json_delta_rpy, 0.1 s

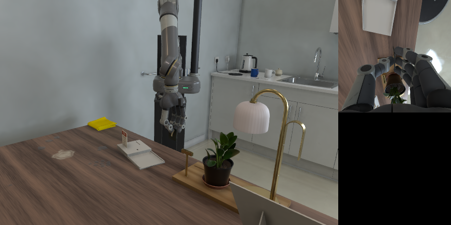R 581 19 200, -5 6 -100, -68 73 8, 0, tips 0 -12 175, 30 8 178, 0 10 178, -30 9 177. Base. Camera 1709 11 616, -96 -1 -29, -2 100 3

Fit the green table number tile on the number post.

{"arm": {"position": {"x": 18.9, "y": 13.8, "z": 4.3}, "rotation": {"roll": -0.1, "pitch": 0.0, "yaw": 1.0}, "index": {"index_x": 0.0, "index_y": 1.1, "index_z": 0.7}}}
